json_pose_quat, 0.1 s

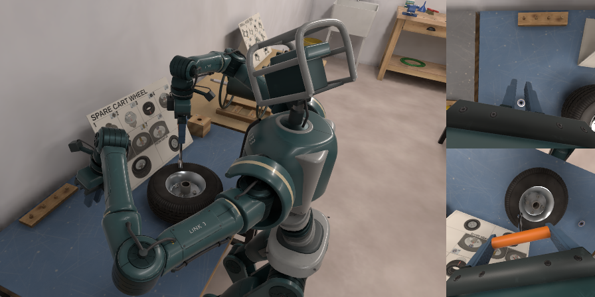R 371 6 259, 0 0 -100, -53 85 0, 100. L 445 335 191, 32 9 -94, -16 -98 -14, 17. Base. Camera -83 836 844, 29 -78 -56, -91 -40 10
{"right": {"position": [0.371, 0.006, 0.259], "rotation": [0.001, 0.274, -0.962, 0.000], "gripper": 0.100}, "left": {"position": [0.445, 0.335, 0.191], "rotation": [0.059, -0.982, 0.089, -0.157], "gripper": 0.017}, "base": [0.000, 0.000, 0.000]}

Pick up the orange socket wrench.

{"right": {"position": [0.359, 0.041, 0.250], "rotation": [-0.001, 0.426, -0.905, -0.005], "gripper": 0.090}, "left": {"position": [0.445, 0.335, 0.192]}}
